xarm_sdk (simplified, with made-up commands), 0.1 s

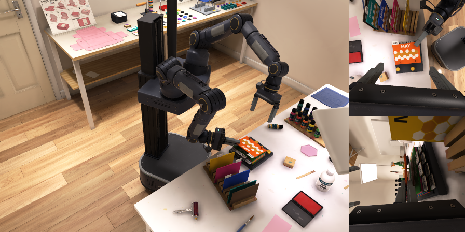R 463 -239 830, 94 32 -12, -8 -15 -99, 3. L 536 -174 997, -7 -33 -94, -80 59 -14, 110. Base. Camera 623 -1262 1826, -35 69 -64, 89 45 0
right.set_servo_cartesian([463.1, -239.4, 829.9, -97.0, -6.8, -70.5])
right.set_gripper_position(23)
left.set_servo_cartesian([536.0, -173.9, 997.2, -171.3, -17.9, -129.0])
left.set_gripper_position(850)
base.move(0.0, 0.0, 0.0)

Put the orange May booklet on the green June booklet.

right.set_servo_cartesian([462.6, -239.9, 824.7, -97.1, -6.8, -70.2])
right.set_gripper_position(0)
left.set_servo_cartesian([536.1, -174.0, 997.1, -171.2, -17.9, -129.0])
